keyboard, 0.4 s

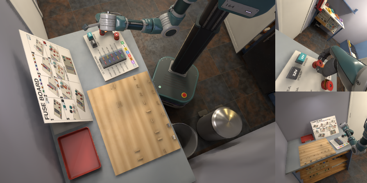R -113 983 674, -1 100 2, -31 -2 95, 23, tips 15 28 124, 24 66 125, 6 66 125, -10 43 56, -22 42 51. Base. Camera 1045, 8 95 31, 100 -8 0

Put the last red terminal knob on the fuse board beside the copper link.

> w1 q32 z11 thumb 0 -7 0 index 0 6 0 middle 0 7 0 ring 0 0 1 little 0 -1 1
